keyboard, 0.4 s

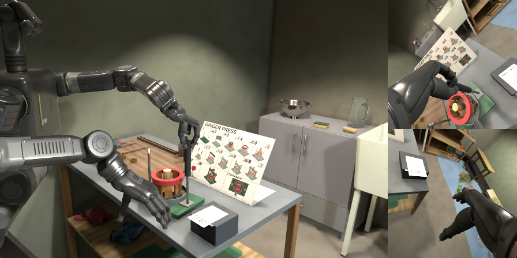R -125 444 703, 0 100 0, 100 0 -4, 96, tips 15 -12 123, 21 106 124, 4 106 125, -13 107 122, -28 104 102. L -16 369 1059, -1 100 6, -82 3 -57, 11, tips 15 -34 124, 23 -57 124, 5 -64 125, -10 -43 56, -22 -42 51. Base. Camera 1434, 0 28 96, 100 -1 0

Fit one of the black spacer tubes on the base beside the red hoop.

L> f55 x11
